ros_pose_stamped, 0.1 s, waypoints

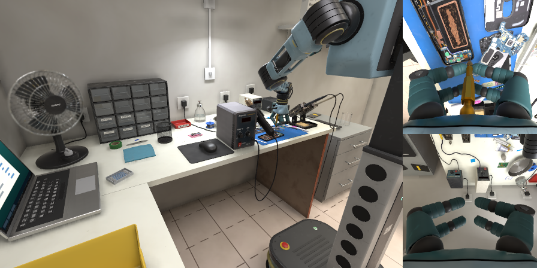R 470 -223 1169, 57 0 -82, 0 100 0, 13, tips 19 -15 109, 19 15 109, -19 15 109, -19 -14 109. L 435 -53 789, 0 0 -100, 98 -19 0, 4, tips 19 10 109, 19 -11 109, -19 -6 107, -19 6 107. Base. Camera -353 844 1214, 82 -41 -39, -46 -89 -2
right_pose: {position: {x: 0.4702, y: -0.2229, z: 1.1688}, orientation: {x: -0.001, y: 0.954, z: 0.001, w: 0.300}}
right_gripper: {position: 0.0132}
right_thumb: {thumb_x: 0.0186, thumb_y: -0.0147, thumb_z: 0.1095}
right_index: {index_x: 0.0186, index_y: 0.0147, index_z: 0.1092}
right_middle: {middle_x: -0.0186, middle_y: 0.0147, middle_z: 0.1092}
right_ring: {ring_x: -0.0186, ring_y: -0.0143, ring_z: 0.1089}
left_pose: {position: {x: 0.4354, y: -0.0534, z: 0.7888}, orientation: {x: -0.770, y: -0.638, z: 0.000, w: 0.001}}
left_gripper: {position: 0.0041}
left_thumb: {thumb_x: 0.0186, thumb_y: 0.0095, thumb_z: 0.1088}
left_index: {index_x: 0.0186, index_y: -0.0108, index_z: 0.1089}
left_middle: {middle_x: -0.0186, middle_y: -0.0056, middle_z: 0.1074}
left_ring: {ring_x: -0.0186, ring_y: 0.0058, ring_z: 0.1074}
base: {forward: 0.0000, left: 0.0000, turn_left: 0.000}

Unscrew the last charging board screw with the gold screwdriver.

right_pose: {position: {x: 0.4707, y: -0.2225, z: 1.1687}, orientation: {x: -0.001, y: 0.954, z: 0.000, w: 0.300}}
right_thumb: {thumb_x: 0.0186, thumb_y: -0.0145, thumb_z: 0.1095}
right_index: {index_x: 0.0186, index_y: 0.0161, index_z: 0.1103}
right_middle: {middle_x: -0.0186, middle_y: 0.0145, middle_z: 0.1087}
right_ring: {ring_x: -0.0186, ring_y: -0.0158, ring_z: 0.1097}
left_pose: {position: {x: 0.4431, y: -0.0531, z: 0.7871}, orientation: {x: -0.603, y: -0.798, z: 0.000, w: 0.001}}
left_gripper: {position: 0.0000}
left_thumb: {thumb_x: 0.0186, thumb_y: 0.0044, thumb_z: 0.1054}
left_index: {index_x: 0.0186, index_y: -0.0028, index_z: 0.1031}
left_middle: {middle_x: -0.0186, middle_y: -0.0010, middle_z: 0.1042}
left_ring: {ring_x: -0.0186, ring_y: 0.0015, ring_z: 0.1042}
base: {forward: -0.0002, left: 0.0002, turn_left: 0.000}
